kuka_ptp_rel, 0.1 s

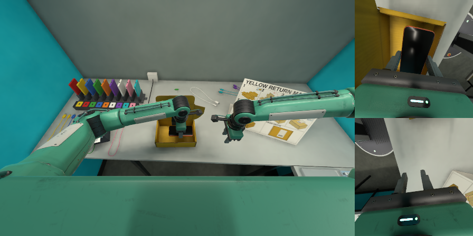R joints 95 54 -123 129 73 -66 -13, 411 -244 153, -1 0 -100, 100 0 -1, 35. L joints 55 17 -80 100 58 -94 -10, 478 -18 103, -1 -1 -100, -100 -1 1, 65. Torso joints 772. Base. Head 0 55. Camera 128 -1 732, 57 0 -82, 0 -100 0

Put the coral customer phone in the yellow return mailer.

L: PTP_REL {A1 -0.79, A2 -0.01, A3 -0.59, A4 -0.95, A5 -0.90, A6 1.15, A7 -0.54}
L: GRIP(50.3)
